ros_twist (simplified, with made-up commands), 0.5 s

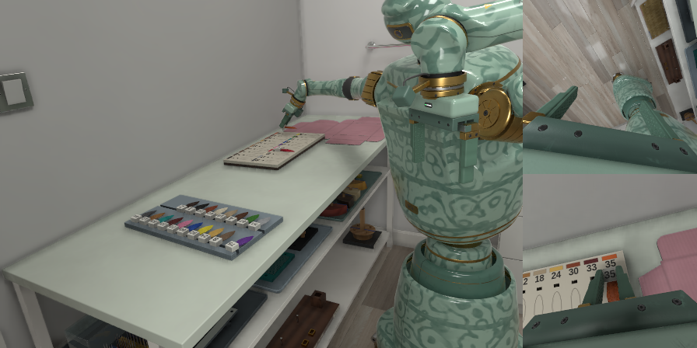R 244 -904 72, 42 -41 -81, -71 -71 -1, 22. L 336 333 251, -4 0 -100, 1 -100 0, 110. Base. Camera 769 889 490, -20 -92 -33, -96 25 -10

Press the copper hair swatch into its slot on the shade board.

right_twist: {linear: {x: 0.004, y: -0.006, z: -0.017}, angular: {x: 0.00, y: 0.00, z: 0.00}}
right_gripper: {position: 0.000}
left_twist: {linear: {x: 0.000, y: 0.000, z: 0.000}, angular: {x: 0.00, y: 0.00, z: 0.00}}
left_gripper: {position: 0.110}
cmd_vel: {linear: {x: 0.000, y: 0.000}, angular: {z: 0.000}}
